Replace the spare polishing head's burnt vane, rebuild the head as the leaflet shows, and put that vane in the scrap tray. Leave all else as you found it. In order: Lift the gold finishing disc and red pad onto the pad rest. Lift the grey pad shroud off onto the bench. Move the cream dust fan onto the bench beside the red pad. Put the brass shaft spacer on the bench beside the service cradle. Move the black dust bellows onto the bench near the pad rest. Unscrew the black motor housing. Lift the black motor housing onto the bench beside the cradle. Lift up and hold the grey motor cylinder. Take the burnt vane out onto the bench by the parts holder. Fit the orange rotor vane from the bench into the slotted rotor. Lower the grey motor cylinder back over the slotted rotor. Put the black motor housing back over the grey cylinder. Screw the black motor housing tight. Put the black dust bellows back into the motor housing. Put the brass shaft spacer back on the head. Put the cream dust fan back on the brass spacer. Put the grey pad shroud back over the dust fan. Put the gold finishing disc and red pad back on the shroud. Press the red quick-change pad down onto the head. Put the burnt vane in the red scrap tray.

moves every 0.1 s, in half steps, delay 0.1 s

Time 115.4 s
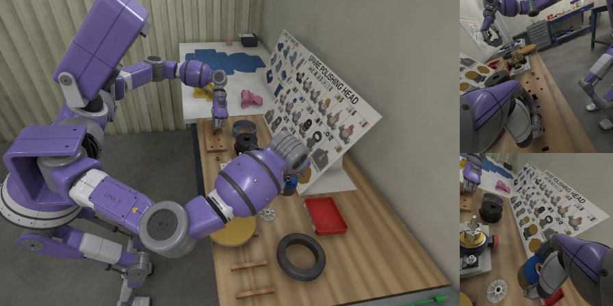C541 R544644379500600500558500581051t515510624i524576625m506576625r490543555e472618321 L486678493480598494471500596000t517463606i520448608m506456570r490459562e419623527

Lm500500497
L498500502m500500497r500499498
hold
hold
L498496502m500499499r500499499
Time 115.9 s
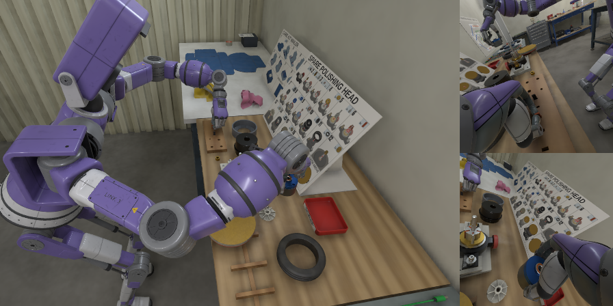C541 R544644379500600500558500581051t515510624i524576625m506576625r490543555e472618321 L486678493480598494471500596000t518463606i519448608m507456566r490459558e419623527

L498492502e498488502
L500484502
L500476502500498500500
L500460498500494500500
L503442490500488500500
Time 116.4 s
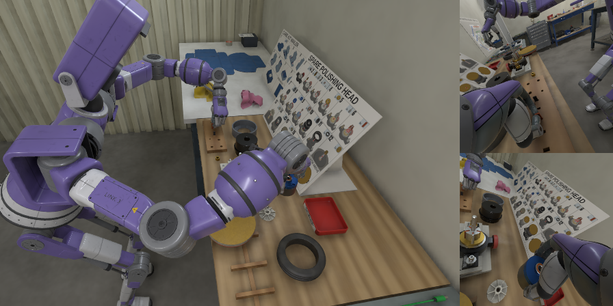C541 R544644379500600500558500581051t515510624i524576625m506576625r490543555e472618321 L486675493480598494470500595000t518463606i519448608m507455565r490458558e419621527

L512430467498478500500
L521428442498472500500
L530436421500468500500
L535448410500466500500e523476491
L538464404498466500500e532478486
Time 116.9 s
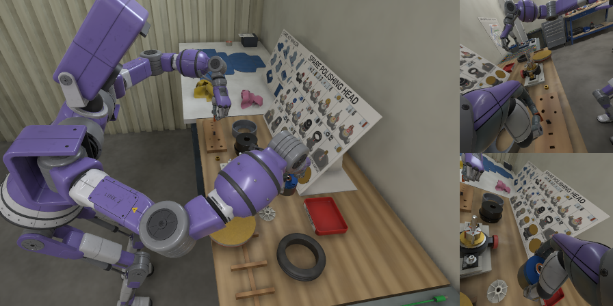C541 R544643379500600500558500581051t515510624i524576625m506576625r490543555e472618321 L489659483482598490452500588000t518463606i519449608m507455565r490458558e418617528

L536474404498466500500e536480482
L537480400498466500500e541482479
L537484398498466500500e548484474
L539490398500466498500e555482466
L539496400500468498500e557478461
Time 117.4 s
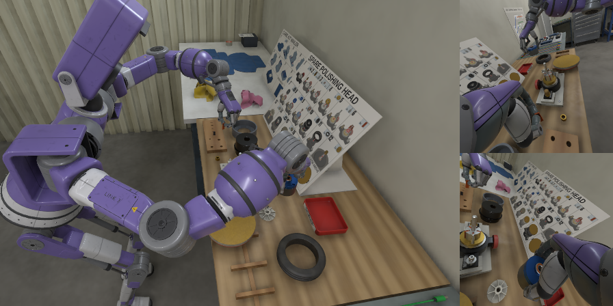C541 R544644379500600500558500581051t515510624i524576625m506576625r490543555e472618321 L499652457485598484428500570000t518463606i519449608m507455565r490458558e428611523

L539498396498466498500e560474453
L539502398498466500500e563472445
L539506398500466500500e566476438
L536512402500468500500e563484433
L530516419500472498500e552492440
